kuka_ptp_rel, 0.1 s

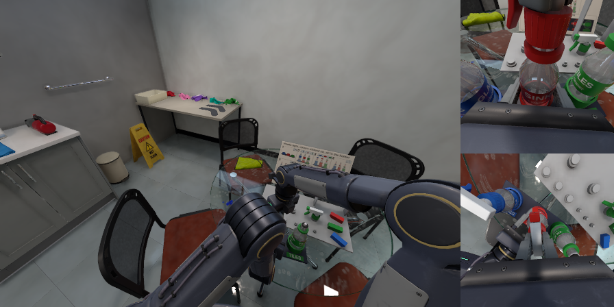R joints -25 27 -10 101 -17 58 -6, 447 -132 197, 1 0 -100, 52 -86 0, 20. L joints -58 70 -13 115 36 -53 -8, 448 -133 70, 83 -31 -47, -36 -93 -1, 57. Torso joints 477. Base. Camera 60 10 759, 81 11 -57, 13 -99 0

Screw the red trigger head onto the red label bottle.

R: PTP_REL {A1 -1.87, A2 0.24, A3 -2.46, A4 0.02, A5 1.28, A6 -0.26, A7 10.65}
R: GRIP(0.0)
L: GRIP(51.0)
